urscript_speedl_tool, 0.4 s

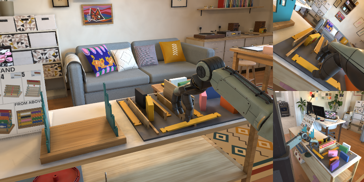R 176 401 785, 4 100 8, -34 -7 94, 42, tips 20 25 149, 31 87 150, 8 87 149, -13 48 80. Base. Camera 469, -1 35 94, 100 4 0

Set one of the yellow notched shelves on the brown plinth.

speedl(in_tool([0.002, -0.003, 0.024, 0.00, 0.00, 0.00]), a=5)
rq_move(162)
set_thumb([0.000, 0.000, 0.000])
set_index([0.000, 0.000, 0.000])
set_middle([0.000, 0.000, 0.000])
set_ring([0.000, 0.000, 0.000])
set_base([0.000, 0.000, 0.000])
